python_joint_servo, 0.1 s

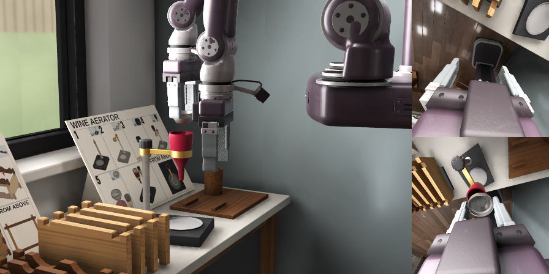R joints -16 23 31 88 0 38 34, 449 -78 306, -1 -1 -100, -31 -95 1, 56. L joints -11 19 34 121 0 6 11, 319 141 240, 0 0 -100, 0 -100 0, 94. Torso joints 868. Base. Camera 70 1258 481, 23 -96 -17, -97 -24 0
right.servo_j([-0.280, 0.408, 0.534, 1.540, -0.005, 0.672, 0.599])
right.gripper.move(0.056)
left.servo_j([-0.186, 0.334, 0.586, 2.119, -0.007, 0.103, 0.192])
left.gripper.move(0.094)
torso.move(0.868)
base.move(0.000, 0.000, 0.000)

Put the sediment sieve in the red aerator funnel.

right.servo_j([-0.300, 0.423, 0.529, 1.522, -0.005, 0.671, 0.618])
right.gripper.move(0.046)
left.servo_j([-0.186, 0.334, 0.586, 2.119, -0.003, 0.102, 0.189])
